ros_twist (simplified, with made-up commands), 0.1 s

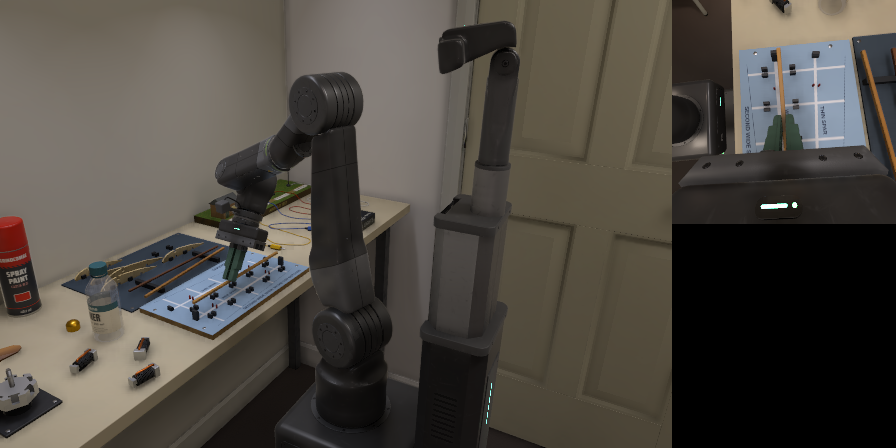R 400 -51 57, 2 50 -86, 100 -3 1, 5. Base. Camera -333 798 617, 44 -82 -37, -88 -48 1

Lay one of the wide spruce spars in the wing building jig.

twist: {linear: {x: -0.025, y: 0.003, z: -0.013}, angular: {x: 0.00, y: 0.00, z: 0.00}}
gripper: {position: 0.000}
cmd_vel: {linear: {x: 0.000, y: 0.000}, angular: {z: 0.00}}
